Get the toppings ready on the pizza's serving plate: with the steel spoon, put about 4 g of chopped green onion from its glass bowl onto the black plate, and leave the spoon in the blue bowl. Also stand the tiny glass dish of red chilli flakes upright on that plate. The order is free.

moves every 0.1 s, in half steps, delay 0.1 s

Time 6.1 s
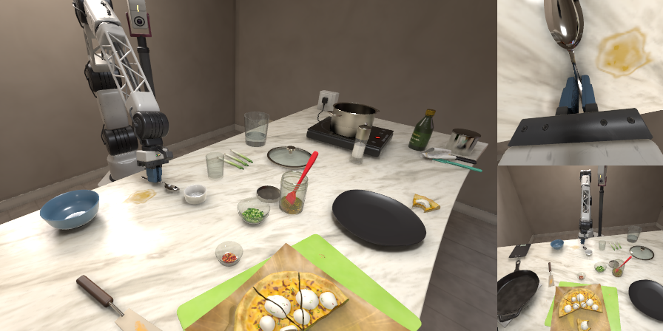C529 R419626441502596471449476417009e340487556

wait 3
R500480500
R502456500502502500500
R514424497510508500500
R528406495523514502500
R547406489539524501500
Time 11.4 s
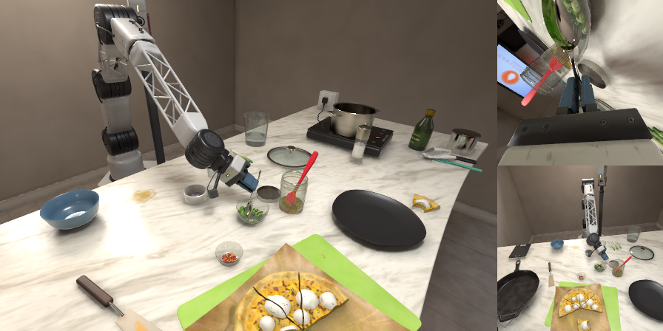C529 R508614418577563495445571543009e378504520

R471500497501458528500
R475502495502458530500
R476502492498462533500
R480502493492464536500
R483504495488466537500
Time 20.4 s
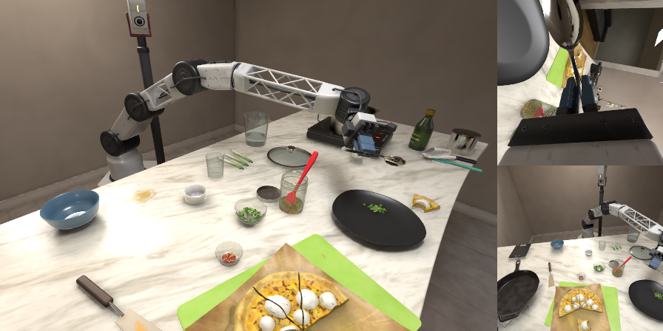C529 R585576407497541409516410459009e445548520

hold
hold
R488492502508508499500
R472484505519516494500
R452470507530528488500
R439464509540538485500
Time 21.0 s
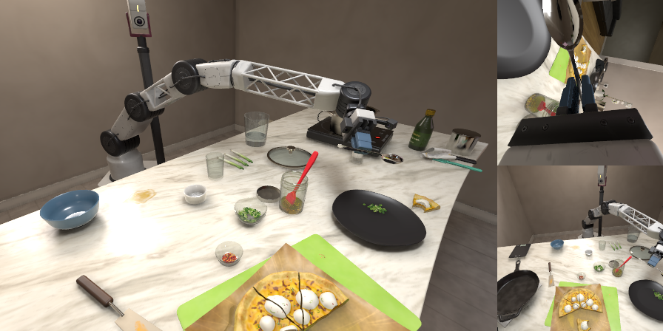C529 R581573407492549413511414450009e445547519

R431458513545542481500
R429462511549542481500
R427466509551540478500
R428474507551540478500
R428478505553540478500
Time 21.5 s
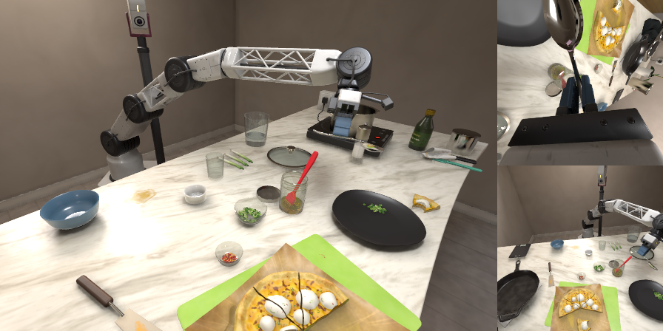C529 R563564410477582447474443422009e440544514

R427488503553538478500
R425494502553536478500
R427500501555536480500
R426508497558534481500
R426514493558534481500
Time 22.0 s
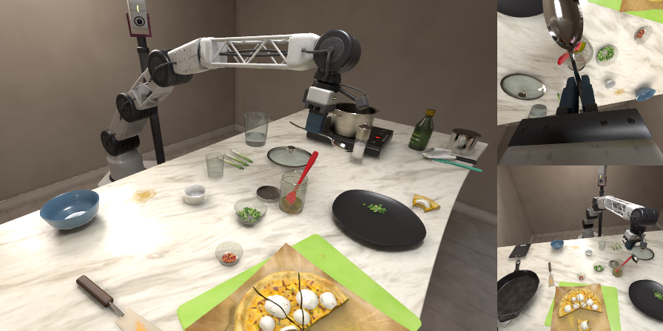C529 R544562411485599498441490420009e428537504

R425522489558534481500
R424526487558532481500
R424532484556528486500
R430536482553524488500
R446532485541518492500
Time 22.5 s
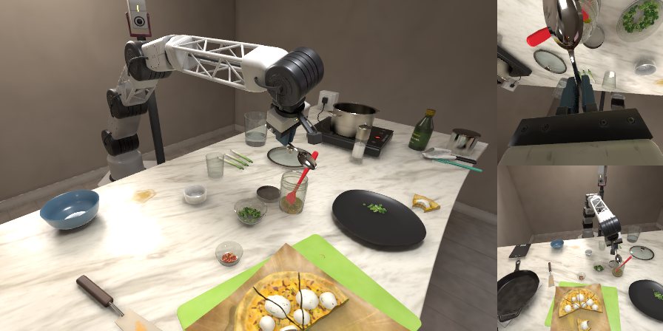C529 R525569408506588548423535446009e411531495

R463520488528512495500
R482512493514506499500
hold
R498500500
hold
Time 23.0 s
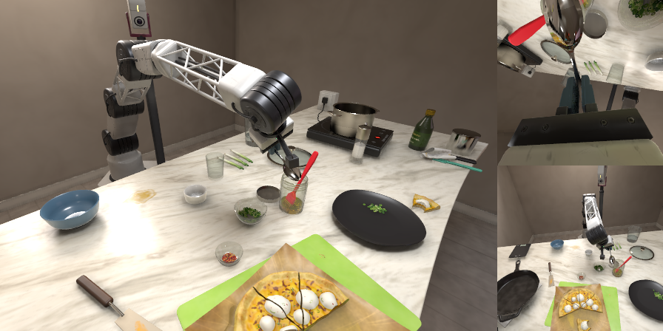C529 R518573406512578561421545459009e406530490

hold
R500500500
R498502500502500500500
R489512504506502499500
R473524507512506500500
R452542513520514500500
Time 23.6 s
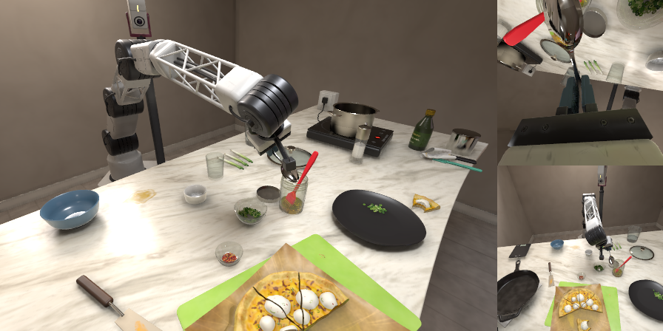C529 R516575407513576564421546461009e405530490

R435558520527518501500
R425570522531520502500
R425572522529520503500
R446574518521516502500
R472570513512508500500
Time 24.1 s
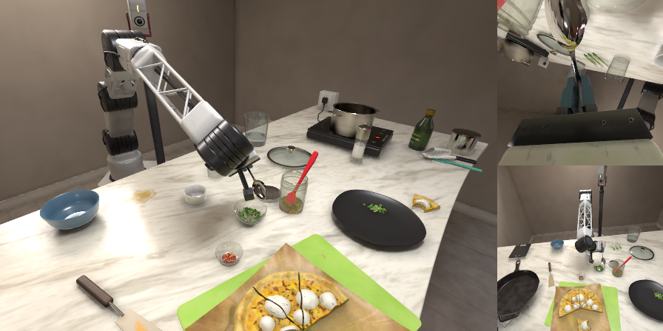C529 R499591412524559577415551486009e394523492

R492562512
R499550508502502500500
R505536507499512496500
R507530505497522492500
R507524507491530485500
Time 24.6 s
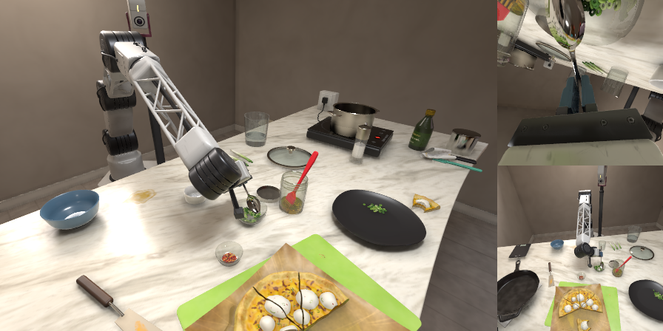C529 R498605415531556577416554495009e392524491

R505526507485532476500
R499526506480530469500
R491532504476522468500
R481526495477510476500
R473518489483500485500
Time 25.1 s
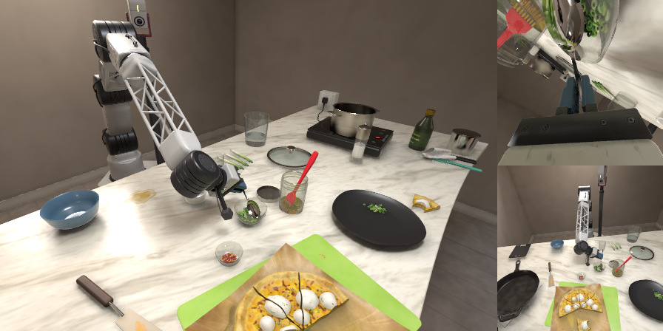C529 R498612416560555558431572503009e384517499

R472512481488492492500
R472506479493484497500
R471502473491474506500
R468500471488466510500
R474500470486460513500
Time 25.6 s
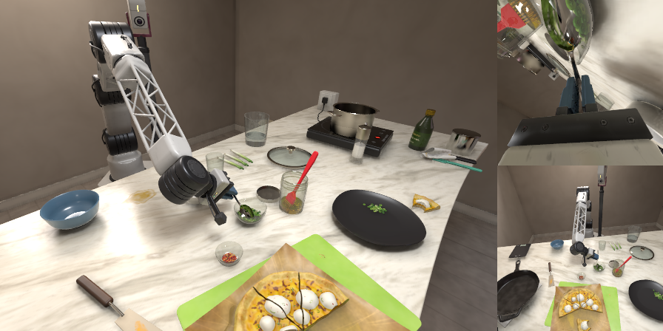C529 R490614410553560560434574486009e381517497

R481500473484458515500
R487500474481456516500
R489498476479458516500
R492502477476460515500
R494502479472462513500
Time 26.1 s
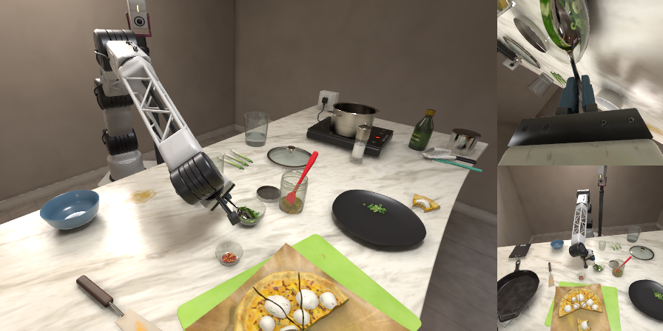C529 R486614403521575563437560450009e387523490

R497502482467464510500
R497502484465466507500
R497506486462468505500
R497506486460470505500
R500506490458472504500
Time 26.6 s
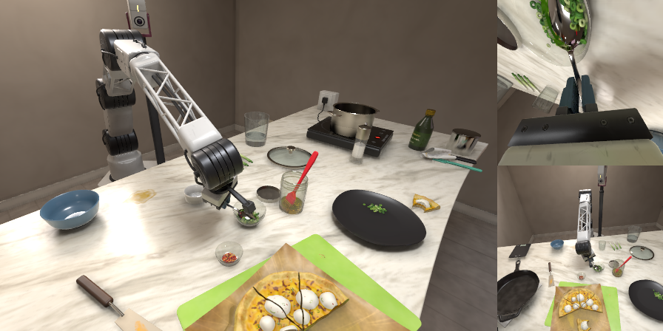C529 R484615399498591541454535418009e391523493

R500506490458474502500
R499504492457476500500
R499506494455478498500
R502506498455482496500
R502506502454484494500
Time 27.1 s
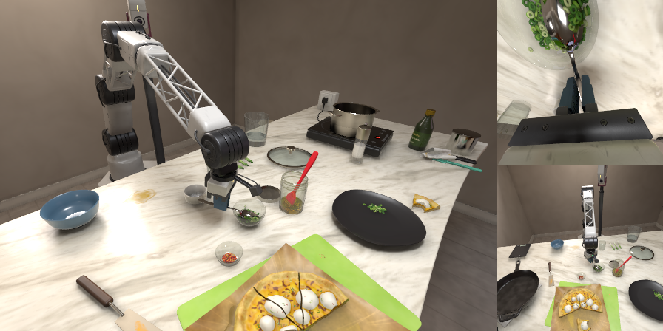C529 R484617396493600502474500403009e389516504

R501504506459488487500
R501498508464492480500
R499494508476498472500
R499488508488500468500
R497484507498500466500
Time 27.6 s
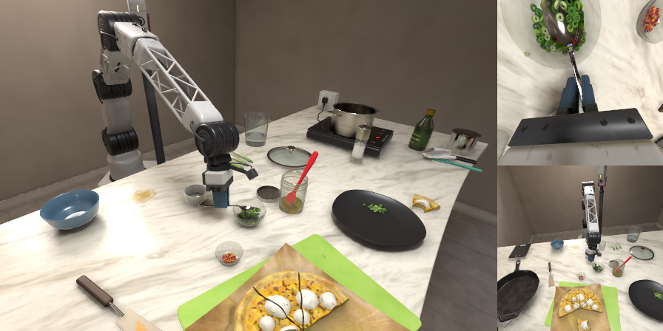C529 R484617397510596473478476406009e382509516

R499480506504498465500
R501480504506498466500
R501484504507498472500
R500488502505500485500
R500494500503500493500
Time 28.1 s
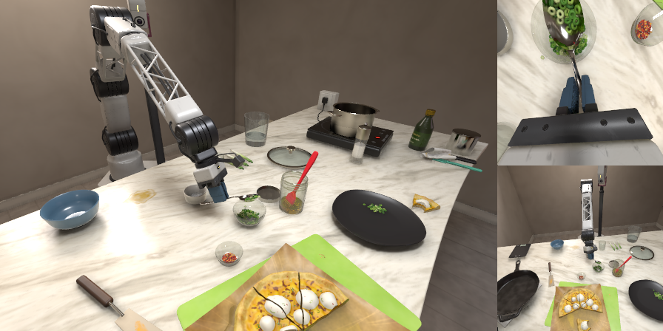C529 R484613399535590476474485405009e374505520

R500498500
hold
hold
hold
hold
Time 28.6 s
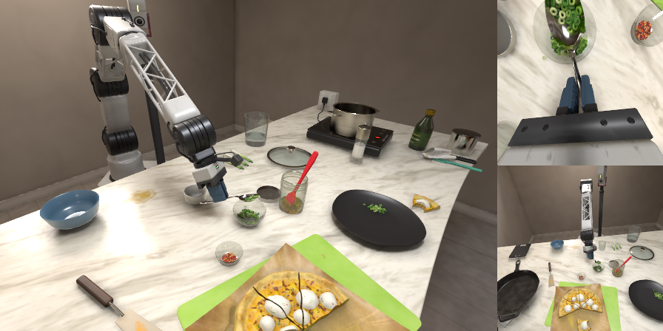C529 R484612399537590477474486405009e373505520

R502500502
hold
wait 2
R507482503
R515462503500502500500
R527434505500504500500
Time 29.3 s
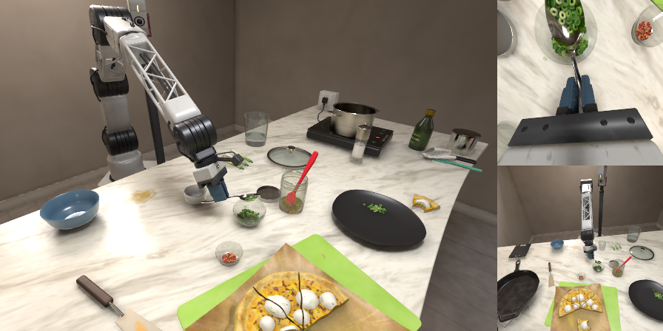C529 R485611399537590477474486404009e373505520

R538416505502504502500
R544398508502504502500
R546394508502504500500
R552396509502506500500
R559400510502506500500
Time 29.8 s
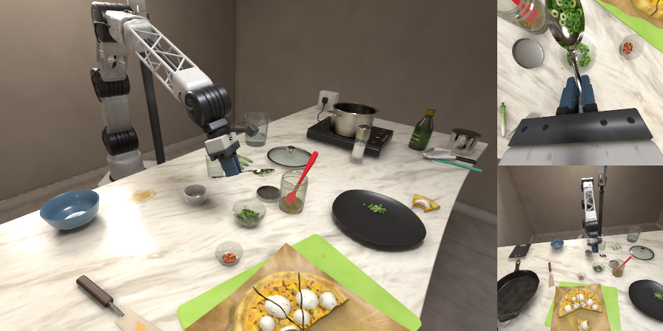C529 R494588401535591477470488405009e374502523

R567406510502508500500
R576414513502508500500
R586424513502508502500
R594432515502508502500
R603446516502510500500
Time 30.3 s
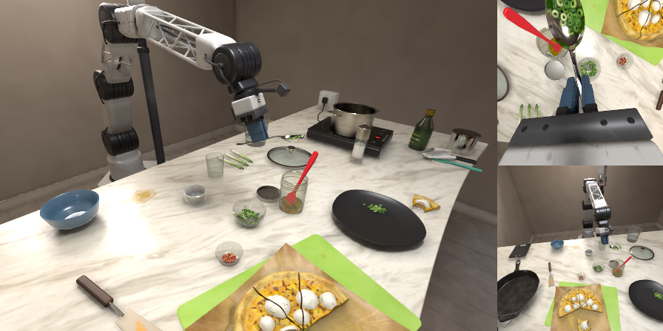C529 R513564404533591476464489407009e383503522

R609456517502510500500
R615474515502510500500
R617482517502510500500
R617494517502510500500
R617502517502510500500
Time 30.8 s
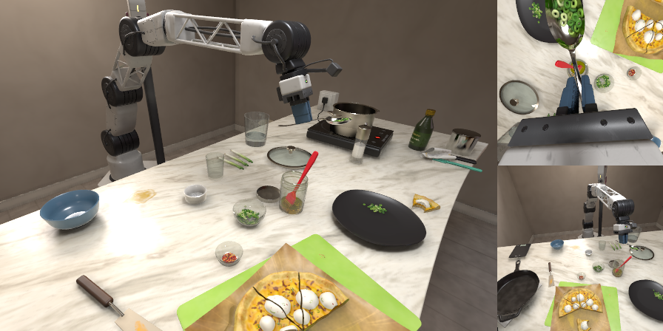C529 R542554408530592476455491411009e403514516

R613514516504510499500
R604522513504510499500
R598538514502510500500
R596554515502510500500
R584576513502510498500
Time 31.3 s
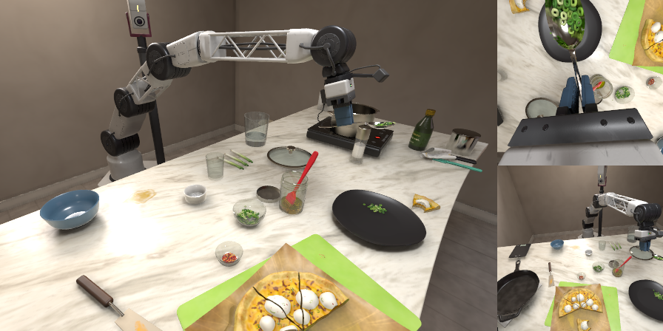C529 R570558412527593476447493415009e427534510

R565594510502510498500
R540602507502508500500
R521610506502506500500
R509614504502504500500
R503614504502504500500
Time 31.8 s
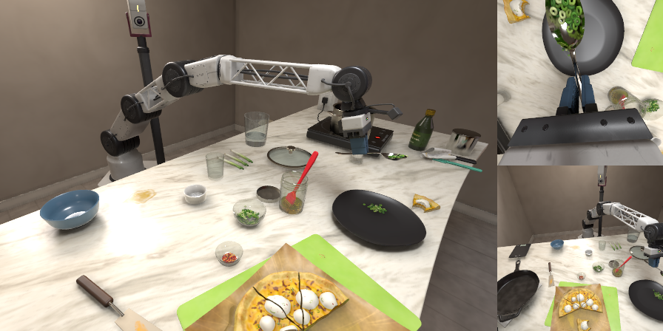C529 R585583415526594476441495420009e439548508

R500614502502504502500
R500606502503504504500
R498582500505502515500
R495550497507498529500
R495528493507494539500
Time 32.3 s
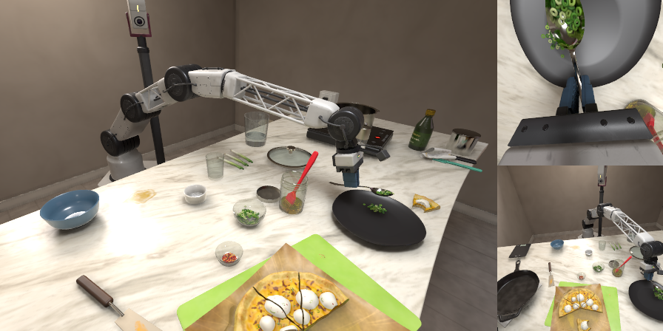C529 R586610416520595477438494421009e442553507

R494518489502490542500
R495512487498488543500e559608479
R497504484492484542500e560624483
R498500480484478544500e559618489
R498492476478472545500
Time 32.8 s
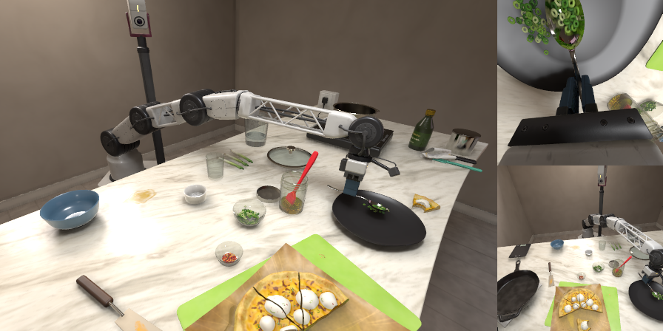C529 R584615413487597478452474416009e456578502

R499486474472468546500
R503480473466462547500
R505476473464458545500
R507474472465456543500
R511474473465454541500
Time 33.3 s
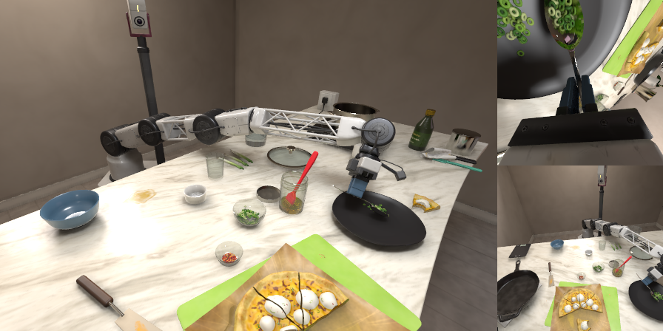C529 R584611406463577447495442419009e466594504

R513474473465454539500
R514472475464452537500
R516476477466448535500
R519476480467446532500
R519478482467446530500
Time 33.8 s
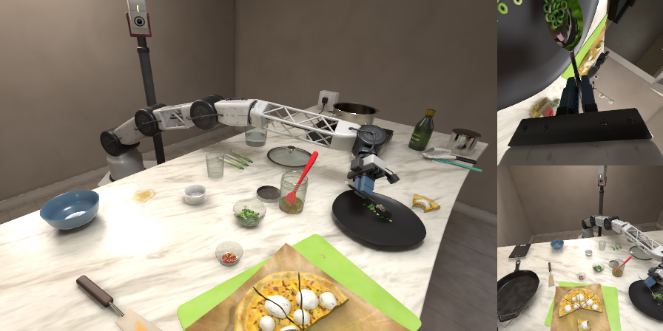C529 R588605399472542414547428449009e461580511

R519478482467444529500
R521480484468442526500
R520480488472444524500
R519478490475450521500
R509470492484468511500
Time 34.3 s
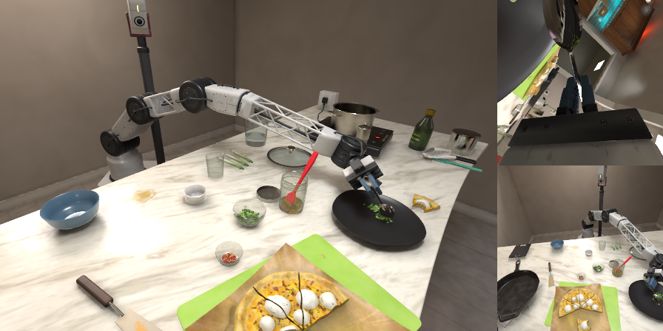C529 R593600395511513401577436500009e451563514

R501464496496490501500
R492446501508514488500
R487428505518530476500
R481412508527542469500
R479402508532548462500
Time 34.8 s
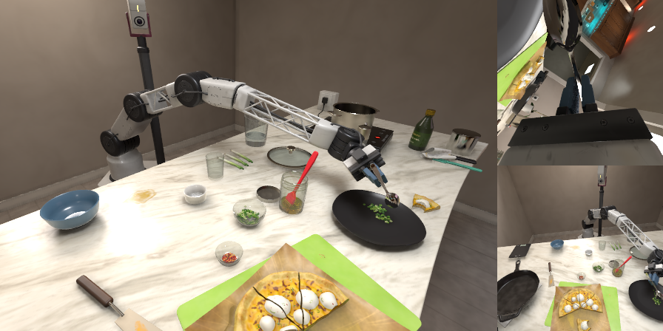C529 R593588394515512402574433503009e448559514

R479404510532544462500
R483418509528538466500
R489438508524528473500
R493456507517520481500
R496474503508512490500
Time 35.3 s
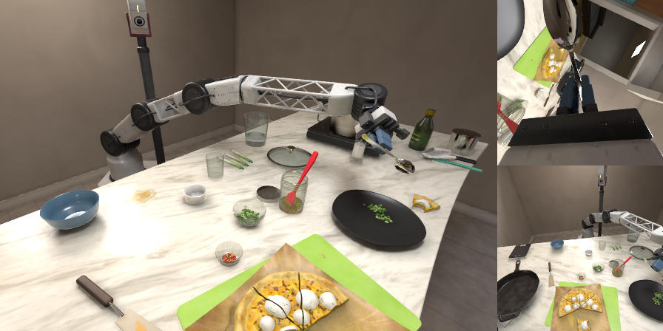C529 R589566396488537408545419462009e456567512

R498490500
hold
R500498500500500498500
R500502500
hold
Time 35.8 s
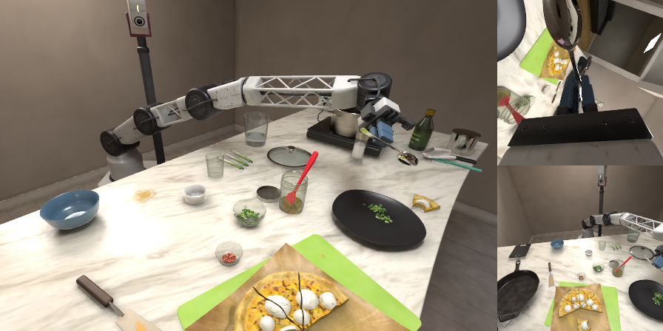C529 R588563397485541410539419456009e458571511

hold
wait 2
R500498498
hold
hold
R481502497500500502500
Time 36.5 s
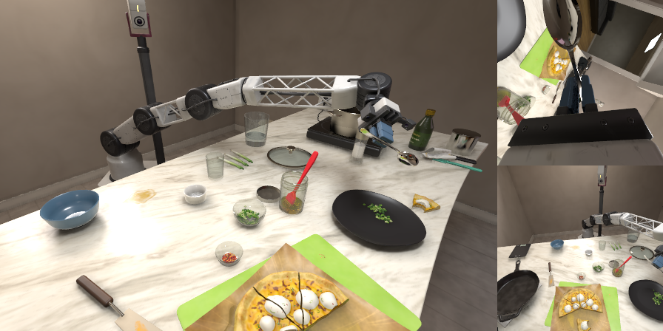C529 R588563397485541410539419456009e458571511

R458504495503498504500e453416511
R434500494505498505500e432380515
R420506494507498507500e426378516
R409504494508498509500e421390515
R401500494510498508500e419400515
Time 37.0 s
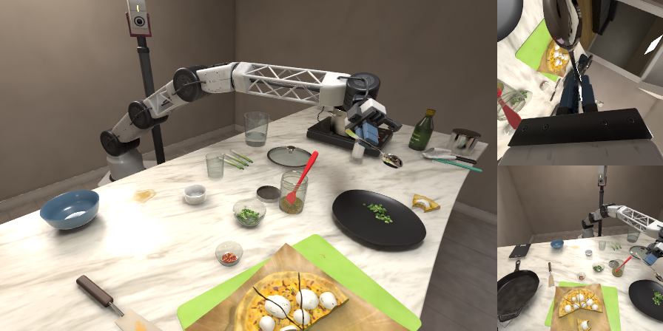C529 R576564395485543411543422455009e445550513

R393496491510500508500e417406513
R382502489510500510500
R377514492508498513500
R380530490508498513500
R391546492508500511500
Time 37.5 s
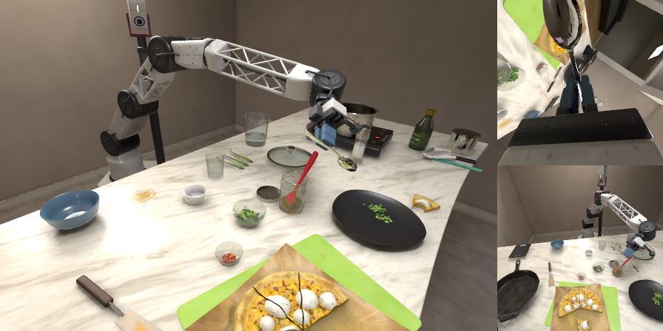C529 R547565393482548414550429450009e423525517

R417548493507500507500
R444534496505500505500
R473520499
R490508500
hold
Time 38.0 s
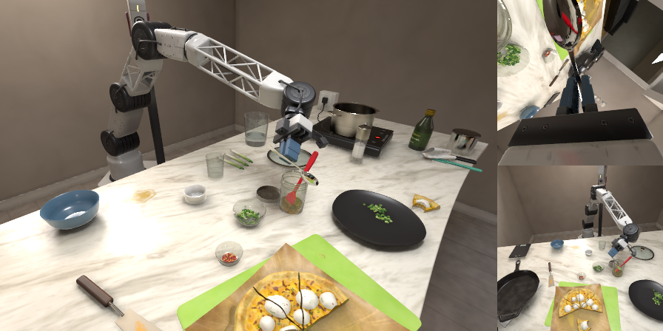C529 R527575391479551416555435447009e411516519

hold
R500500500
hold
R492500499
R475502496500500502500
R448506495
R413514494503498504500
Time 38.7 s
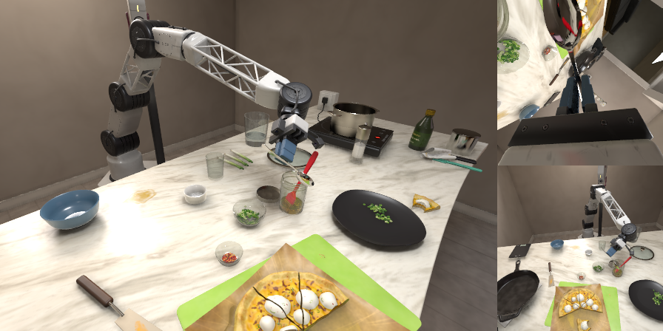C529 R523575391479550416555436447009e409514519

R389518492505498505500
R379530492505500507500
R385550493505500507500
R405574493
R431586492503500504500
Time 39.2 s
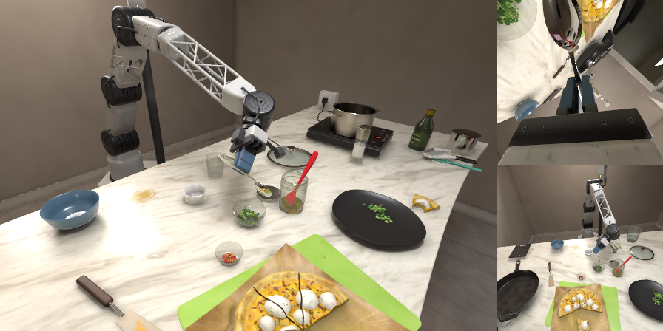C529 R495584389478552418559440446009e393505523

R462582493
R482570491
R493556493
R499542492500494498500
R504528487499482494500
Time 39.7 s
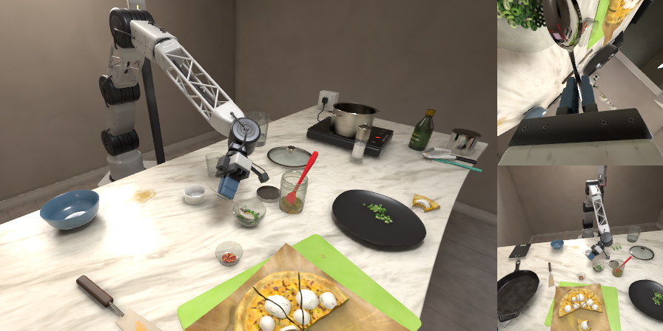C529 R487603387477553418560441446009e392506519

R505522485496468491500
R507518484495460485500
R507518484498456478500
R504516487500464478500
R499510494501480486500
